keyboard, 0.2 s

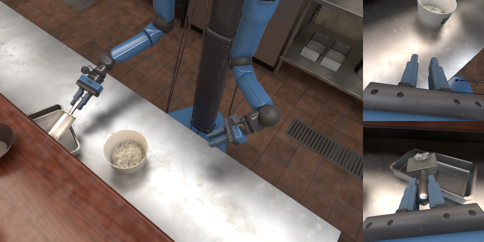R -384 937 701, -49 34 -80, -87 -18 45, 21. L 162 878 515, -78 61 -10, -12 0 99, 24. Camera 1037, 5 83 56, 100 -6 0

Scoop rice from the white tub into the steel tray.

R> r7 s3 i7 q1 j4 x21
